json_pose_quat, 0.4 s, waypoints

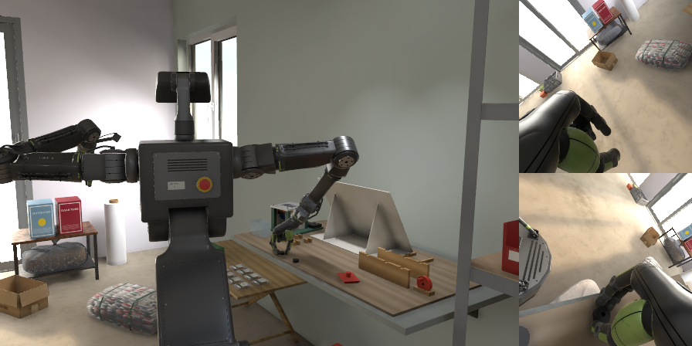R 208 -390 24, 1 0 -100, 48 88 0, 17, tips 15 31 125, 23 62 125, 6 64 126, -9 41 58, -21 40 52. L 329 328 309, 0 1 -100, -94 -34 -1, 9, tips 15 -29 124, 15 -64 125, 7 -44 74, -10 -40 66, -22 -39 60. Base. Camera -1391 128 571, 96 -25 -14, -26 -97 0
{"right": {"position": [0.208, -0.390, 0.024], "rotation": [0.007, 0.245, 0.969, 0.000], "gripper": 0.017, "thumb": [0.015, 0.031, 0.125], "index": [0.023, 0.062, 0.125], "middle": [0.006, 0.064, 0.126], "ring": [-0.009, 0.041, 0.058], "little": [-0.021, 0.040, 0.052]}, "left": {"position": [0.329, 0.328, 0.309], "rotation": [0.004, -0.817, 0.576, 0.000], "gripper": 0.009, "thumb": [0.015, -0.029, 0.124], "index": [0.015, -0.064, 0.125], "middle": [0.007, -0.044, 0.074], "ring": [-0.010, -0.040, 0.066], "little": [-0.022, -0.039, 0.060]}, "base": [0.000, 0.000, 0.000]}

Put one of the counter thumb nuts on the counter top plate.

{"right": {"position": [0.211, -0.391, 0.043], "gripper": 0.002, "thumb": [0.016, 0.044, 0.121], "index": [0.023, 0.057, 0.124], "middle": [0.006, 0.058, 0.123], "ring": [-0.010, 0.042, 0.057]}, "left": {"rotation": [0.003, -0.817, 0.576, 0.000], "thumb": [0.015, -0.030, 0.124], "little": [-0.022, -0.040, 0.059]}}
